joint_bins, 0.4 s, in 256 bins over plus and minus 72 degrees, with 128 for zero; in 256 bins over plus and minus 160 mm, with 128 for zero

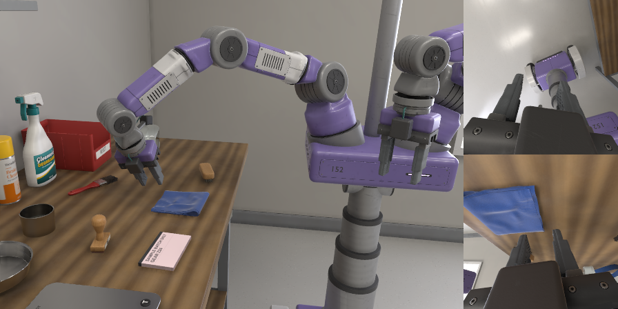R joints 48 49 -15 61 -18 80 -48, 241 -606 978, -49 17 -86, -4 -98 -17, 36. L joints 2 50 50 98 -55 74 35, 420 -42 1113, 0 0 -100, -58 -82 0, 51. Torso joints 338. Camera 1186 -284 1404, -93 -11 -34, -13 99 3

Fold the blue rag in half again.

134 95 127 173 149 79 157 107 128 128 128 128 128 128 128 139 128
